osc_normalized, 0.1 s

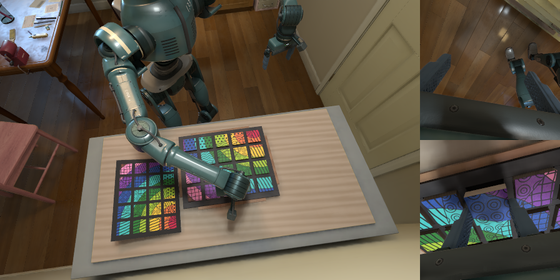R 589 -289 58, -13 11 -98, -68 -73 1, 53. L 420 265 139, 1 1 -100, -42 -91 -2, 110. Base. Camera 650 -429 820, -29 29 -91, 77 64 -4

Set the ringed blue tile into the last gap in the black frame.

[0.000, 0.000, 0.000, 0.000, 0.000, 0.000, 0.12, 0.000, 0.000, 0.000, 0.000, 0.000, 0.000, -1.00, 0.000, 0.000, 0.000]
